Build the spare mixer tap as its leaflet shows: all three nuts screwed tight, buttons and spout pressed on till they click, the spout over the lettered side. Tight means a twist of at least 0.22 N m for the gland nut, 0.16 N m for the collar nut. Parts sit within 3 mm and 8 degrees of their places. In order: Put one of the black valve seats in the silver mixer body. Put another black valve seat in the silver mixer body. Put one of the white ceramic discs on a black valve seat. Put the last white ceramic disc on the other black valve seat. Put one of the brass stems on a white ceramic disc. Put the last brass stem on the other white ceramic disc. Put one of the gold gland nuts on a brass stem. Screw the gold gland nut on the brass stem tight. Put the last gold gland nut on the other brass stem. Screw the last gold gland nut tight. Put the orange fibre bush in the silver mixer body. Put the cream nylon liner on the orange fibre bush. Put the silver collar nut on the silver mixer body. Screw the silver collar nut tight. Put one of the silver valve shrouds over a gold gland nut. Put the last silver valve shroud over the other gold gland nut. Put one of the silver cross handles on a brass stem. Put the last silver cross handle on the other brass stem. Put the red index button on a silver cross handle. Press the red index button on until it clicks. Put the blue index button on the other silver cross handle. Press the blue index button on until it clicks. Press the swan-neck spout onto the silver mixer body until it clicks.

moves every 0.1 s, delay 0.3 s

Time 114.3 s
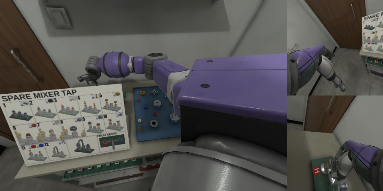C542 R419601372500600499425501566015t519525607i518566608m507544566r490542558e512546343 L394542207500600500586500449096t515512623i521394624m504394625r487393622e425532129 E440543

hold
Rr500500502
R500498500t499497500i499503499
R501487500500498500500t499491502i499508500
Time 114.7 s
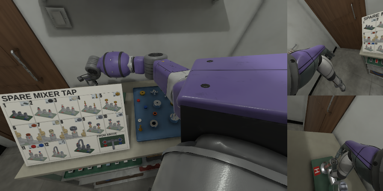C542 R419601372500600499424500566012t518527606i518566608m506544573r490540565e512546343 L394542207500600500586500449096t515512623i521394624m504394625r487393622e425532129 E440543

R505474499500495499500t498490502i498513502
R518467495500491499500t497485509i498516510
R532468491500488498500t498485515i498512515e535482507
R544478488500485498500i500506511
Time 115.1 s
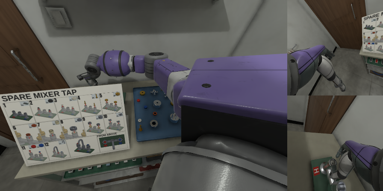C542 R420597372500600499423500564021t517522607i517572608m506544574r490540566e513545343 L394542207500600500586500449096t515512623i521394624m504394625r487393622e425532129 E440543

R549490486499483497500t500495506i500504505
R553500485498483497500
R553504485498484497500
R555508485499485497500t500499500
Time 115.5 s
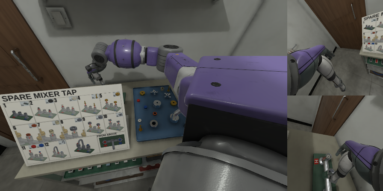C542 R433587368503600501413502549045t515505622i515587623m506544574r490540566e525539346 L394542207500600500586500449096t515512623i521394624m504394625r487393622e425532129 E440543

R554510485499486498500
R555511483498486498500
R553511482498486497500
R553512480499485497500
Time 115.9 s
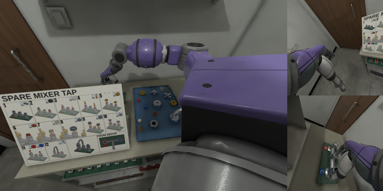C542 R456588362506600501404506529047t515505623i515589624m506544574r490540566e547537344 L394542207500600500586500449096t515512623i521394624m504394625r487393622e425532129 E440543

R551512478499484497500
R549512474499486498500
R547512470498489498500e535488474
R543511464498490498500e533489473
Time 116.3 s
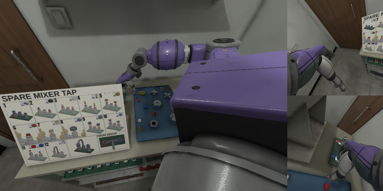C542 R477593354509600502401509509048t515504623i515589624m506544574r490540566e566532337 L394542207500600500586500449096t515512623i521394624m504394625r487393622e425532129 E441543

R535511460499489498500e526490476
R530517458499487498500e519490480
R523523462499487497500e509494489
R514524475499491498500e503497497
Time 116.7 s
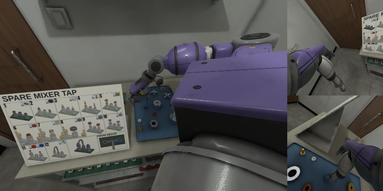C542 R497599339511599503401511490048t515504623i515589624m506544574r490540566e583526324 L394543207500600500586500449096t515512623i521394624m504394625r487393622e425532129 E440542

R506520490499495499500e498502503
R502513498e497502504
R500505500
hold
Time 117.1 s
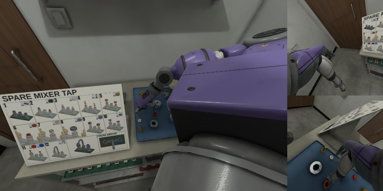C542 R504606329513599504404514477048t515504623i515589624m506544574r490540566e586524321 L394542207500600500586500449096t515512623i521394624m504394625r487393622e425532129 E441543

hold
hold
R497506499
R495512498
R496515498
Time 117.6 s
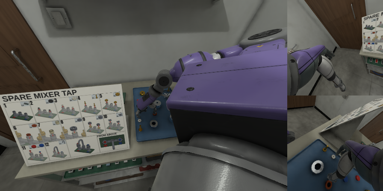C542 R504608328513599503404514476048t515504623i515589624m506544574r490540566e585524322 L394542207500600500586500449096t515512623i521394624m504394625r487393622e425532129 E440543

R499513500
R500510500
R501507500
R505503503
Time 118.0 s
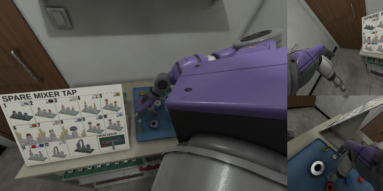C542 R503614328514599503404514476048t515504623i515589624m506544574r490540566e582526325 L394542207500600500586500449096t515512623i521394624m504394625r487393622e425532129 E441543

R510502506
R514502509
R515502509
R515502509i500497501
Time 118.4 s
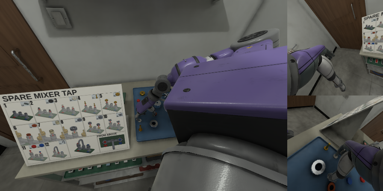C542 R504615329513599503404513476048t515504623i515591624m506544574r490540566e582526325 L394543207500600500586500449096t515512623i521394624m504394625r487393622e425532129 E440543

R513501508
R509498506i501495501
R504494503
R501491501
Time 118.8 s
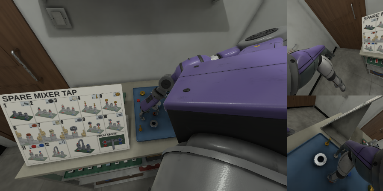C542 R509615332512599503404513476049t515504623i515592624m506544574r490540566e585524322 L394543207500600500586500449096t515512623i521394624m504394625r487393622e425532129 E440543

R500491500i500501499
R500494500
hold
R500500500
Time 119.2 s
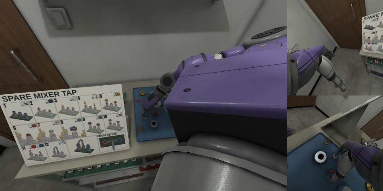C542 R510612333513599503404514476046t515504623i516587625m506544574r490540566e586523320 L394542207500600500586500449096t515512623i521394624m504394625r487393622e425532129 E440543

hold
R499500500t500502499i499497496
R494498499500504503500t501506493i500492487
R488497499499508506500t501512484i501489485
R483500498499511508500t501511486i502490490e501505500
R480504497498511509500t500510491i501490496
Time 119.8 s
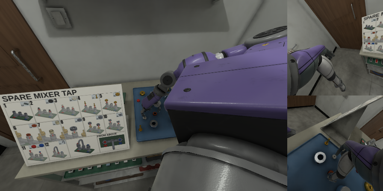C542 R510611333513599503404514476046t515505623i515587623m506544574r490540566e587523320 L394542207500600500586500449096t515512623i521394624m504394625r487393622e425532129 E440543

R484508498499508507500t501509497i501494499
R491511499500504504500t501505499i501495500
R497508499i500497500
R499504499500500501500i500498500
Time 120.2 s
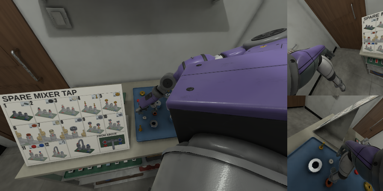C542 R504611332504600501401504489025t516518607i517573608m506544574r490540566e586524320 L394543207500600500586500449096t515512623i521394624m504394625r487393622e425532129 E440543

Rt500502500
Rt499500500i500498500
Rt500502499i501496499m500500498r500500497
Rt500501500i500499500m500500501r499500500
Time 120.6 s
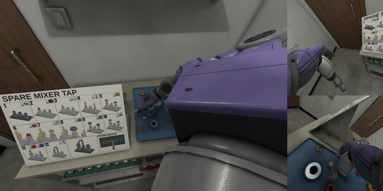C542 R501615331500600500400500493017t517524606i517568608m506544574r490540566e585525322 L394543207500600500586500449096t515512623i521394624m504394625r487393622e425532129 E441543

Ri500501500r500500501
Rt500501500
R500501500
R500507500
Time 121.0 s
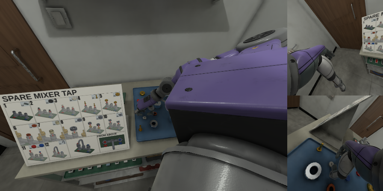C542 R501615331500600500400500493014t517526606i518566608m506544574r490540565e585525322 L394543207500600500586500449096t515512623i521394624m504394625r487393622e425532129 E440543

R500512500
R500514500
R500514500
R501511500
R501507500
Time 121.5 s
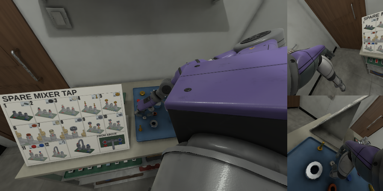C542 R501617331500600500400500493014t517527606i517567608m506544575r490540566e584526324 L394543207500600500586500449096t515512623i521394624m504394625r487393622e425532129 E440543

R500504500
hold
hold
Rt500502500i500497500
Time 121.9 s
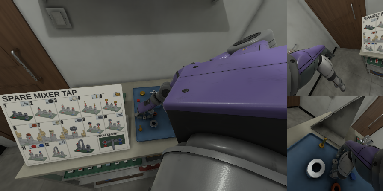C542 R501622331500600500400500493014t517527606i517567608m506544575r490540566e582527326 L394543207500600500586500449096t515512623i521394624m504394625r487393622e425532129 E441543

Rt500504500i500495500
Ri500495500
Rt501503500i501495500
Ri501495500
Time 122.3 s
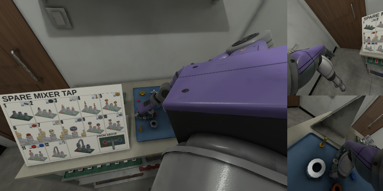C542 R501622331500600500400500493012t517528606i517566608m506544575r490540566e581527326 L394543207500600500586500449096t515512623i521394624m504394625r487393622e425532129 E440543

Rt500500501i500499499
Rt500500499i500498498m500500499r500500499
Rt500502498i500497498m500500497r500500497
Rt500503498i500496499
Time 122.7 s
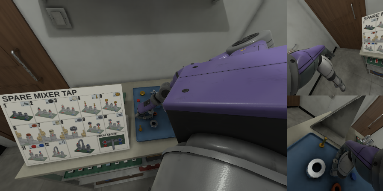C542 R501622331500600500400500493007t518530606i518561608m506544575r490540566e581527326 L394543207500600500586500449096t515512623i521394624m504394625r487393622e425532129 E440543

Rt500503499m500500497r500500497
Rm500500497r500500497
Rm500500497r500500497
Ri501496498m500500497r500500497
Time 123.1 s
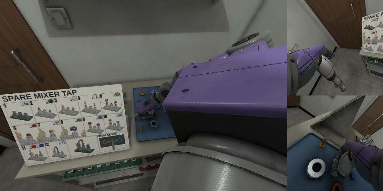C542 R501622331500600500400500493006t518531606i518561608m506544571r490540563e581527326 L394543207500600500586500449096t515512623i521394624m504394625r487393622e425532129 E440543

R500500500
R500496500m500500497r500501499
R499490501500501500500
R497479504500504500500
